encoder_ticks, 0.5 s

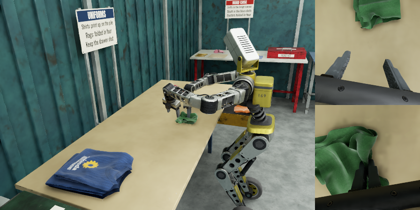R joints 77 3 -85 82 77 -90 83, 417 72 838, 0 4 -100, -8 -100 -4, 5. L joints 96 68 -90 95 113 -82 -84, 453 297 951, 5 -41 -91, -93 30 -19, 70. Torso joints 348. Base. Camera -102 1711 1620, 40 -84 -37, -91 -41 -5
2925,2078,1084,2983,2923,1021,2998,5,3139,2827,1021,3128,3332,1120,1091,70,348,0,0,2048

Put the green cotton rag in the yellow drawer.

2961,2080,1123,3014,2947,990,3002,7,3139,2827,1021,3128,3332,1120,1091,70,348,0,0,2048
